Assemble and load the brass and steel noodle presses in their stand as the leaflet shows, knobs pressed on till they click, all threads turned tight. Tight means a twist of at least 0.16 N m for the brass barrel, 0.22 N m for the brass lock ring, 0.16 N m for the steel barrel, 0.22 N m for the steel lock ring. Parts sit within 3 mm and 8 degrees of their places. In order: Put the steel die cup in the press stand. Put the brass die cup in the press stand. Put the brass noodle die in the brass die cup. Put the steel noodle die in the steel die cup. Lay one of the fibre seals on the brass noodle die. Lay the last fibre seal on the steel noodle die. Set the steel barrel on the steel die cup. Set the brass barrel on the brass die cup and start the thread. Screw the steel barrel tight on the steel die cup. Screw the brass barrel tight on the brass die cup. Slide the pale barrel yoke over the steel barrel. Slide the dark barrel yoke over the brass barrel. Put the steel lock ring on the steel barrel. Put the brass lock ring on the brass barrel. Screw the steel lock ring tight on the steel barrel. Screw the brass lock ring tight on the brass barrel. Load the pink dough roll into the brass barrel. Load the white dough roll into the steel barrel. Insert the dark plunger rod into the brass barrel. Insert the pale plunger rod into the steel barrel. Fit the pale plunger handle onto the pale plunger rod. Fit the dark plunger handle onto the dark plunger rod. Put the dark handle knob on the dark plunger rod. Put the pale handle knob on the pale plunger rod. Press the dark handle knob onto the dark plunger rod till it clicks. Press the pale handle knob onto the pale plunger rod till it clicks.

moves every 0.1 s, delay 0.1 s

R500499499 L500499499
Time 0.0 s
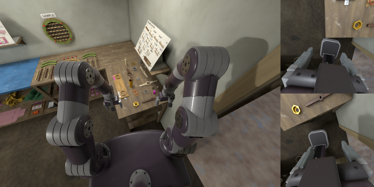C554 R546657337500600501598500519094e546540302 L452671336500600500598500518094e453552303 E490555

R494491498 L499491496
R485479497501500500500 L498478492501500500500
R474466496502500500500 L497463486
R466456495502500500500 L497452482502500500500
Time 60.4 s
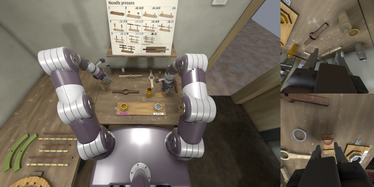C557 R555670368500600499533499406045e554562321 L437645382538587530437501577058e436552312 E500557

L465489558508474494500
L468497561509475495500
L473505561508477496500
L483514555507480497500
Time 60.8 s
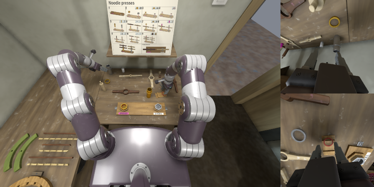C556 R555672368500600500533500406045e554564322 L422643407530580551413501550058e430563320 E500557

L493521544507484498500
L500520531505490500500
L503515518503495500500
L503507508
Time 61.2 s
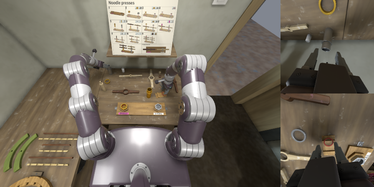C557 R555672368500600500533500406045e554564322 L419651424522577561406501533058e430578329 E500557

L502502502
hold
hold
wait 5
R502499499
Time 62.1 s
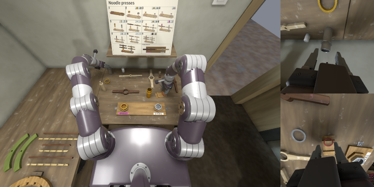C557 R555672368500600500533500406045e554564322 L420653425521576562405500532058e430581330 E500557

hold
hold
hold
R501511496 L505504502
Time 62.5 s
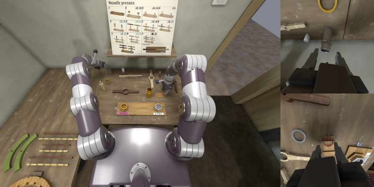C557 R556672368500600500533500406045e554564322 L420653425521576562405500532058e430581330 E500557

R502521494 L510509506
R502521495 L510513510
R501513498 L506513511
R501506498 L503510508
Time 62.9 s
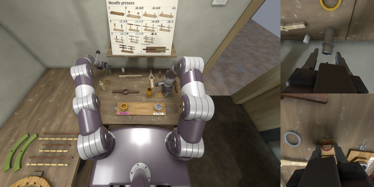C557 R556680366500600500533500406045e554567324 L423657429521576562405501532058e432586332 E500557

L502506505
L502502502
R500501499
hold
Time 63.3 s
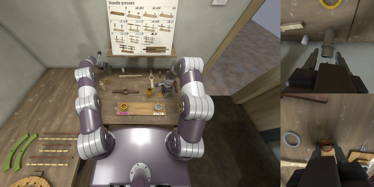C557 R556680367500600501533500406045e555568324 L424660431521576562405501532058e432592334 E500557

R500501498499500500482
hold
hold
hold
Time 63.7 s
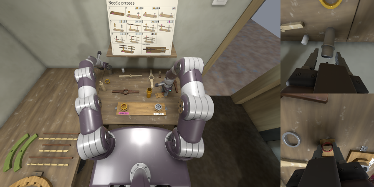C557 R556680367500600500533500406037e555568325 L423660431521576562405501532058e432592334 E500557

L501499499500500500470
hold
hold
hold
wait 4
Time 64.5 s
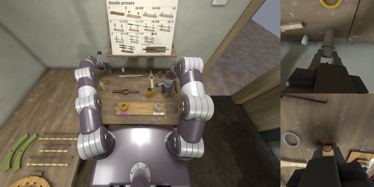C556 R556680367500600500533500406037e555568325 L424660431521576562405500532038e432592334 E500557

R500489497500499500500
R497476493500497500500
R489468477500492500500 L500499498
R482468460499488500500
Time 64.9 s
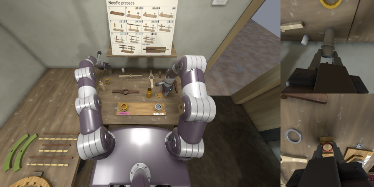C557 R555674364500600501537501407037e554564322 L423660431521576562405500532038e432592334 E500557

R476473448499485500500
R474481443499484501500
R476492446499486501500
R480502455498489501500
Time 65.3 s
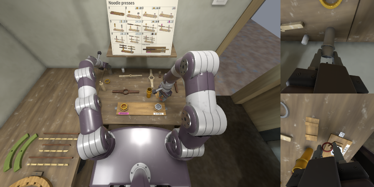C556 R545664343500600502556501417037e549550307 L423660431521576562405501532038e432592334 E500557

R488512472498492500500
R495516487499496500500
R498511495
R500503498
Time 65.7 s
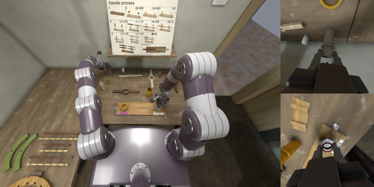C557 R541670333501600499563499423037e545549304 L423660431521576562405501532038e432592334 E500557

hold
hold
hold
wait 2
R498506498
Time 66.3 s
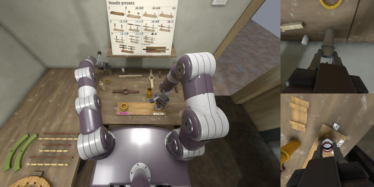C556 R541670333500600500563500423037e545550304 L423660431521576562405501532038e432592334 E500557

R496512497
R497510497
R499504499
R500501499
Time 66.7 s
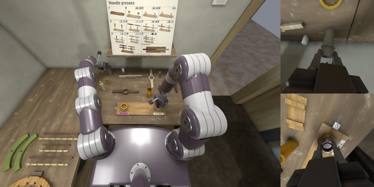C557 R540673332501600499563499422037e544552307 L423660431521576562405501532038e432592334 E500557

R500500499500499500514
hold
hold
hold
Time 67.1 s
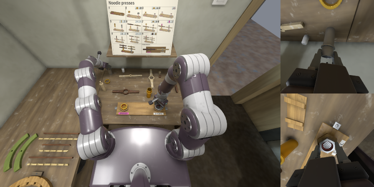C556 R540674332501600500564499423051e544553307 L423660431521576562405501532038e432592334 E500557

hold
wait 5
R501492500501495501500 L502487498501501501500
R502484500501487501500 L503475493501502501500
R505478499500476500500 L510464478501506500500
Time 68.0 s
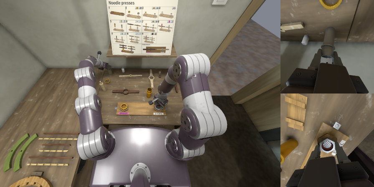C557 R540673332500600500566500425051e544552306 L424659431521576562405500532038e433590333 E500557

R508476497499468500508 L517464460500510500500
R510476499500463500500 L522467447499513500500
R512479499500461500500 L525474441499515500500
R514481500500460500500 L526480439499516499500
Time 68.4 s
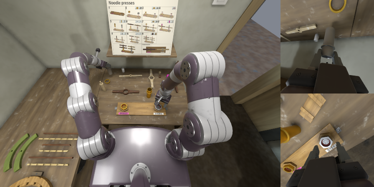C557 R542663332500600500592500460059e547545299 L430645417528575560410499544038e434568325 E500557

R515483500499460500500 L526483438499517499500
R515484499499461500500 L527485438499517500500
R516485499500460500500 L529485438499518500500
R517486499500460500500 L532486439499519499500
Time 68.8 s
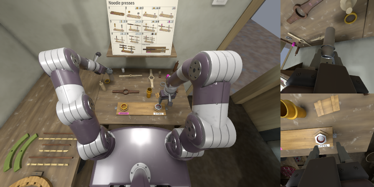C556 R548656332500600500598501518059e550541294 L441638391541575551422499563038e437551311 E500557

R517487499500460500500 L534487440499519499500
R517488500500460500500 L537488441499519500500
R518489499500460500500 L540488442499520500500
R518489499500460499500 L544490445499520499500
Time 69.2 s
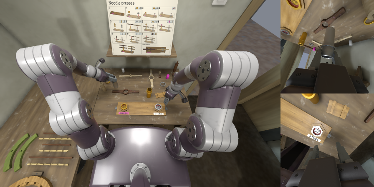C556 R555650332499600500571501570059e553539290 L455633367553576539441499581038e442541298 E500557

R518489499500460499500 L546491448500519499500
R518489499500460500500 L548492450500519500500
R519490499500461500500 L551492453499520500500
R520491499500460500500 L555494457499520499500
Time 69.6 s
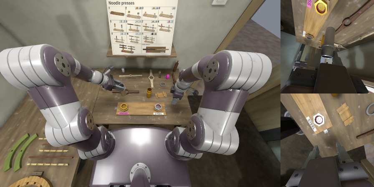C556 R563646332500600500519500598059e556537287 L475629345561576523465499594038e450534286 E500557

R521493500500460500500 L557496461499519499500
R522497499500462500500 L559499469500518499500
R521502499501464500500 L562501477500517499500
R517508499501467500500 L564504487499517499500
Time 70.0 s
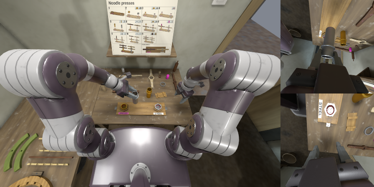C556 R572643333500600499462500593059e559537287 L499628330564576505492500600038e458533281 E500557

R511513500500471500500 L563507497500516499500
R505514500500478500500 L562511506500515498500
R501511499500486499500 L558516510500514498500
R500505498500493499500 L549523509500512499500
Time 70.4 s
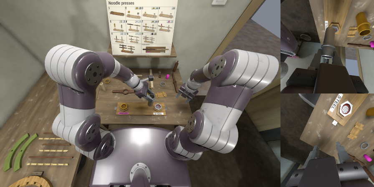C556 R577648333499600500427500569059e562539290 L526632328564576489516500599038e470537291 E500557

L537527506501510499500
L521525503501506499500
L508521501500503499500
L500511500
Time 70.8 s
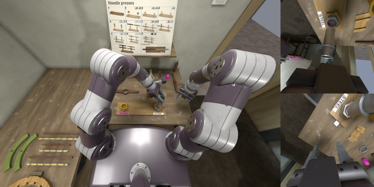C556 R577650332500600500423500564059e562540291 L542643331562576480531500595038e482548303 E500557

hold
L499499499
hold
hold
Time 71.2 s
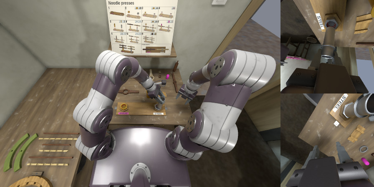C556 R577650332500600500423500564059e562540291 L543646331562576479532500595038e483550305 E500557

hold
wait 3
R498499499 L498499499
hold
R498499499
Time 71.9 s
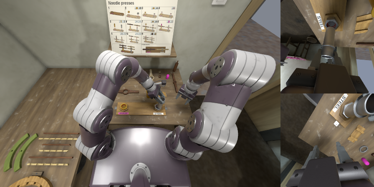C556 R577650332500600500423500564059e562540291 L542646331562576479532500595038e483550305 E500557

hold
hold
L494504501
L490510502
L492512501
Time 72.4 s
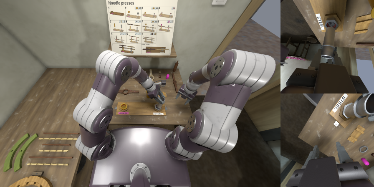C556 R577650332500600500423500564059e562540291 L542647332562576479532500595038e483551306 E500557

L497509499
L499504499
L499501499
hold
